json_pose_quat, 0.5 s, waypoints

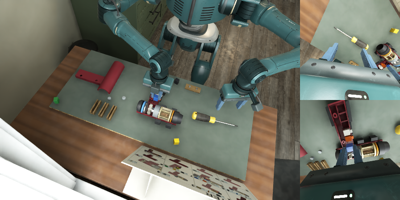R 498 -25 96, 0 -1 -100, -2 100 -1, 19. L 477 260 156, 0 0 -100, 44 -90 1, 72. Base. Camera 973 99 839, -51 -16 -85, -36 93 3
{"right": {"position": [0.498, -0.025, 0.096], "rotation": [0.002, -0.009, 1.000, -0.003], "gripper": 0.019}, "left": {"position": [0.477, 0.260, 0.156], "rotation": [0.002, 0.974, 0.227, 0.001], "gripper": 0.072}, "base": [0.000, 0.000, 0.000]}

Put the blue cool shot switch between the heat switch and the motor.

{"right": {"position": [0.498, -0.025, 0.091], "rotation": [0.007, -0.007, 1.000, -0.002], "gripper": 0.015}, "base": [0.000, 0.000, 0.001]}
